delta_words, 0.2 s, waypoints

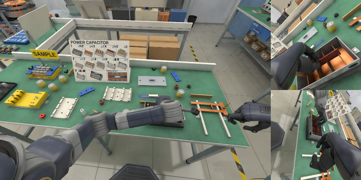R 406 439 180, 0 100 0, -86 0 51, 13, tips 17 27 106, 17 66 108, 6 44 74, -10 40 66, -22 40 59. L 160 560 325, 1 100 5, -12 6 -99, 0, tips 15 -40 124, 23 -53 125, 6 -53 125, -10 -42 56, -22 -42 51. Base. Head 6 50. Camera 647, 0 77 64, 100 0 0

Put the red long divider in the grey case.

R right 0 open 1t501500500i500500500m500500500r500500499l500500500 L down 3t502481492i498510496m499510495r500500500l501501500 B500500500
